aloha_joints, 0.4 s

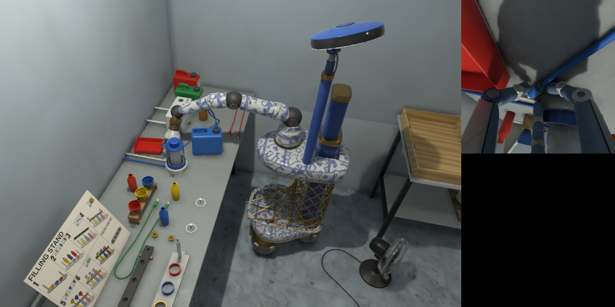R joints -15 66 -13 51 46 60 -171, 703 226 22, 10 48 -87, -94 34 8, 33, tips 0 -24 147, 21 12 146, -22 13 147. Torso joints 483. Base. Camera 96 1620 1415, 13 -72 -68, -98 -21 3
[-0.264, 1.143, -0.224, 0.897, 0.801, 1.048, -2.980, 0.23, 0.000, -0.024, 0.147, 0.021, 0.012, 0.146, -0.022, 0.013, 0.147, 0.483, 0.000, 0.000, 0.000]

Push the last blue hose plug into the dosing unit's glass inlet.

[-0.257, 1.165, -0.212, 0.892, 0.807, 1.032, -2.993, 0.14, 0.000, -0.016, 0.147, 0.015, 0.009, 0.146, -0.016, 0.009, 0.147, 0.482, 0.000, 0.000, 0.000]
